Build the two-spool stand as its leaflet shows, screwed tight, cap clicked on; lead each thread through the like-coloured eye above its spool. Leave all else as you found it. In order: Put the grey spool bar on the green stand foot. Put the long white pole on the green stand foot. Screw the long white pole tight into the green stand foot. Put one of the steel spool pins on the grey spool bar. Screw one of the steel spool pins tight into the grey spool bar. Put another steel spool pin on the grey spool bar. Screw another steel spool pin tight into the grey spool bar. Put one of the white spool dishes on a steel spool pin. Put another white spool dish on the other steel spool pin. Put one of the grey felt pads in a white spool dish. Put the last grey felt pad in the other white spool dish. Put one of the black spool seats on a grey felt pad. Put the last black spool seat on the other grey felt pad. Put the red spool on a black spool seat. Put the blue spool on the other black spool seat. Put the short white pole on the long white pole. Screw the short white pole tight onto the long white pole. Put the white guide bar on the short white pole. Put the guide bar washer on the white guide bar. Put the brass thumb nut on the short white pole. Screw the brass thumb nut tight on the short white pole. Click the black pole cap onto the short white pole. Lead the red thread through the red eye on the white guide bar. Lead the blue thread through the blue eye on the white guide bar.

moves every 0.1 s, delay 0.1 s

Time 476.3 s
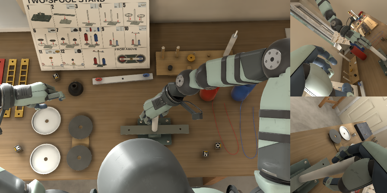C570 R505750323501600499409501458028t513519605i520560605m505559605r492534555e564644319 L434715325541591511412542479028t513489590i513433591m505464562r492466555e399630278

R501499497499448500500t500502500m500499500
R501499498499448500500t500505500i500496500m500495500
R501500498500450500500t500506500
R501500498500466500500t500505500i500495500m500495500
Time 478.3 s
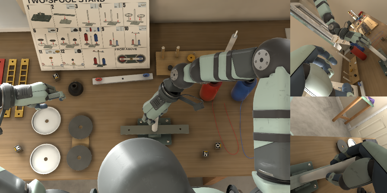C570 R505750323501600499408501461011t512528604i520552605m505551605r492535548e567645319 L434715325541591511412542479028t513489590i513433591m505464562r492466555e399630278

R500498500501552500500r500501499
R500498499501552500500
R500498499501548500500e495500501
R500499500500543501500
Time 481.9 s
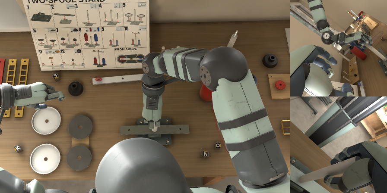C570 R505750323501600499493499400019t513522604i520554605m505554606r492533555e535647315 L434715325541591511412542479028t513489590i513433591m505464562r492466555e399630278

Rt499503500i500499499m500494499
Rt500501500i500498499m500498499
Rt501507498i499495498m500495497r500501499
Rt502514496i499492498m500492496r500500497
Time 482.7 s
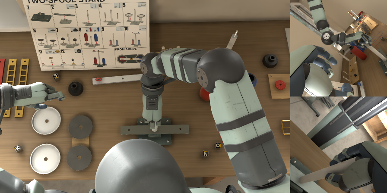C570 R505750323501600499494499400012t513526604i520551605m505550605r492534553e535647315 L434715325541591511412542479028t513489590i513433591m505464562r492466555e399630278

R502499500501550500500r500500498e555497511
R502499500501553500500
R501499500500553500500t503515495i498491497m499490496r500500498
R501499500500553500500
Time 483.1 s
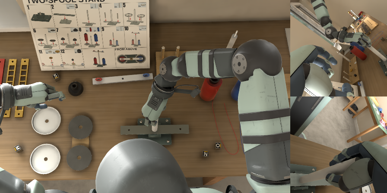C570 R505750323501600499428500430012t512526604i520550605m505551606r492534550e559645319 L434715325541591511412542479028t513489590i513433591m505464562r492466555e399630278

R501498500501553500500
R501498500501553500500r500501498
R501499500501552501500
R502499500501552501500
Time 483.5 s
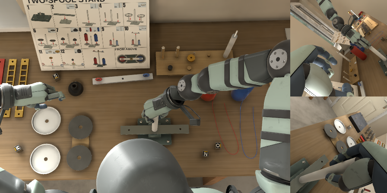C570 R505750323502600499401501490011t513526604i520550605m505550606r492534549e569645318 L434715325541591511412542479028t513489590i513433591m505464562r492466555e399630278

R502498500500548500500
R501499500500543500500r500501499e482500502
R501499499500540500500e474500503
R501499499500536500500t501511497i499493498m500494497
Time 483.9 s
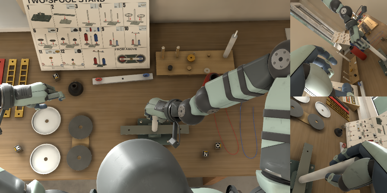C570 R505750323501600499417502556011t513526604i520550606m505549605r492535547e568644319 L434715325541591511412542479028t513489590i513433591m505464562r492466555e399630278

R501499499500534500500t501510497r500501500e452498499
R501499498500533499500e455509500
R501500498500535499500t501512496e456519500
R501499499500538500500t502514496i498493497m500493497
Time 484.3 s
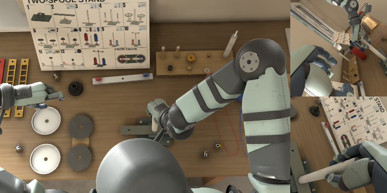C570 R505750323501600499455502589012t513525604i521550606m505549605r492536547e551645319 L434715325541591511412542479028t513489590i513433591m505464562r492466555e399630278

R501499499501533500500t501508498i499496498m500496498
R501499498501519500500t500501500i500499500m500499500
Rt501500500i500501500m500501500
R502500499t501499500i500501500
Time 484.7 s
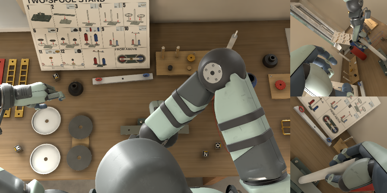C570 R505750323501600500496500600013t512525604i520550605m505550606r492536547e535649316 L434715325541591511412542479028t513489590i513433591m505464562r492466555e399630279

R502500499500493500500i500501500m500501500e511502504
R501500499500478499500t500499500i500502500m500501500e525493506
R501501499499466499500t500496500i500505500m500505500e534480503
R502500499500463500500t500493500i500508500m500509499r500499504e539477501
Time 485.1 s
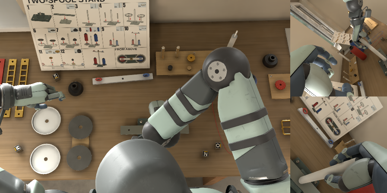C570 R505750323501600499483501598016t513523604i521552606m505552606r492536547e539649317 L434715325541591511412542479028t513489590i513433591m505464562r492466555e399630278

R502498499500465501500t500494500m500507499r500498505
R501498499500467501500t500498500i499504500r500498506
R501499499500465501500t500501500m501501500r500499504
R501499500500461501500r500499504
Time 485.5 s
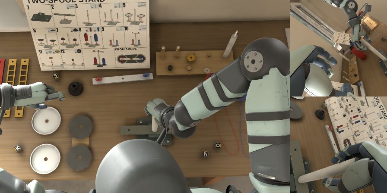C570 R505750323502600499437502578029t513518604i520559606m505560605r492534552e558643319 L434715325541591511412542479028t513489590i513433591m505464562r492466555e399630278

R501499500500458501500
R500499499499454500500
R500499499499450500500
R501499499500447501500
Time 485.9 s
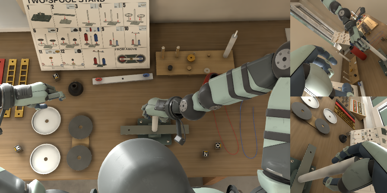C570 R505750323502600499404502528028t513519604i520560606m506560605r492533555e571644318 L434715325541591511412542479028t513489590i513433591m505464562r492466555e399630278

R502500499500447501500
R501500499499447500500
R501500498499448500500
R501500498500448500500
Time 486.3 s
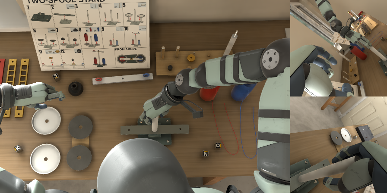C570 R505750323501600499416500445028t513519604i520560606m506560605r492533555e559645319 L434715325541591511412542479028t513489590i513433591m505464562r492466555e399630278

R501499497500448500500t500502500i500498500m500498500
R501499497500448500500t500505500i500494500m500495500
R501500498499451499500
R501500499499470499500t500504500i500494500m500495500
